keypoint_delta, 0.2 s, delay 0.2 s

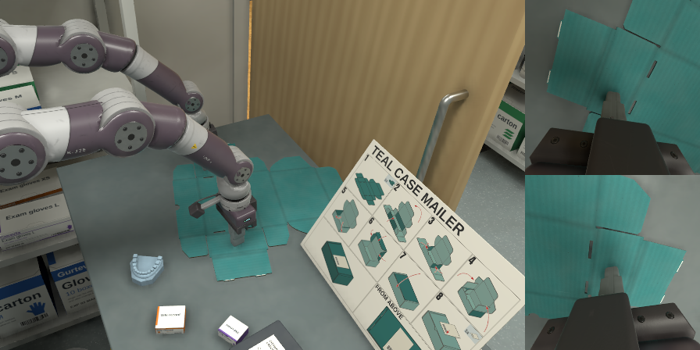R -26 830 753, 4 100 3, 56 0 -83, 0. L -120 829 1022, 16 98 7, 41 0 -91, 0. Base. Camera 846, 3 64 76, 100 -4 0

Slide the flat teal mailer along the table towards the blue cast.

R498505495498500497498500497 L489505491479502489479502490 B500500500
